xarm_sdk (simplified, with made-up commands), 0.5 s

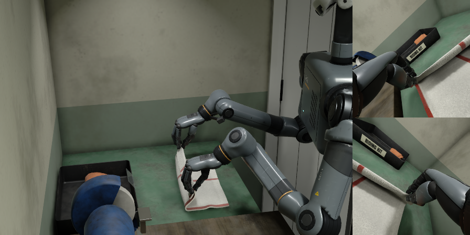R 535 -258 930, 26 4 -96, 95 14 26, 0, tips 16 38 124, 24 54 126, 6 53 126, -13 47 121. L 493 43 926, 25 1 -97, -97 -6 -25, 0, tips 16 -36 124, 24 -53 126, 6 -52 125, -13 -48 121. Base. Camera 479 1431 1732, 4 -92 -38, -100 -3 -2
right.set_servo_cartesian([534.6, -257.8, 930.0, 164.8, -0.1, 98.3])
right.set_gripper_position(0)
right.move_thumb(16.0, 38.0, 124.2)
right.move_index(24.1, 54.4, 125.9)
right.move_middle(5.6, 52.9, 126.0)
right.move_ring(-12.6, 47.4, 121.2)
left.set_servo_cartesian([492.5, 42.8, 925.9, -165.4, -0.2, -86.5])
left.set_gripper_position(0)
left.move_thumb(16.1, -36.1, 123.6)
left.move_index(24.0, -53.0, 125.5)
left.move_middle(5.6, -51.6, 124.9)
left.move_ring(-12.6, -47.9, 120.6)
base.move(0.0, 0.0, 0.0)

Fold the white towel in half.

right.set_servo_cartesian([478.4, -266.4, 903.4, 156.9, -0.5, 98.3])
right.move_thumb(23.1, 78.4, 102.7)
right.move_index(21.9, 28.7, 113.2)
right.move_middle(5.6, 38.3, 118.4)
right.move_ring(-13.1, 47.3, 121.2)
left.set_servo_cartesian([431.4, 34.5, 896.6, -157.6, -0.1, -89.4])
left.move_thumb(22.4, -74.7, 103.3)
left.move_index(22.0, -27.2, 112.5)
left.move_middle(5.6, -38.9, 117.9)
left.move_ring(-12.1, -47.7, 120.5)
base.move(0.1, 0.0, 0.0)
